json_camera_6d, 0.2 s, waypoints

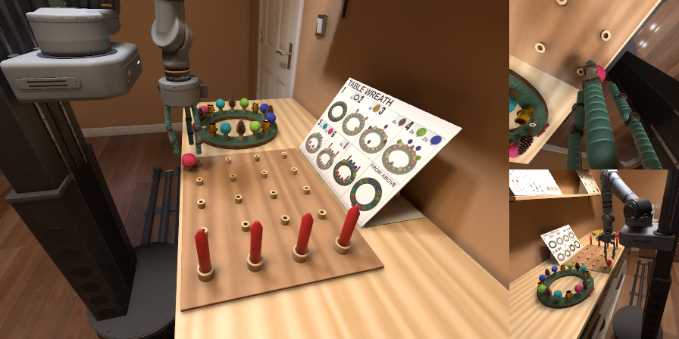R -201 -71 728, -3 83 56, 2 56 -83, 60. Base. Camera 457, 3 -83 -56
{"arm": {"position": [-0.201, -0.071, 0.728], "rotation": [0.999, 0.009, 0.034, 0.024, 0.562, -0.827], "gripper": 0.060}, "base": [0.000, 0.000, 0.000]}

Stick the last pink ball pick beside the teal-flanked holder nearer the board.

{"arm": {"position": [-0.203, -0.063, 0.731], "rotation": [0.999, 0.008, 0.035, 0.024, 0.562, -0.827], "gripper": 0.060}, "base": [0.000, 0.000, 0.000]}
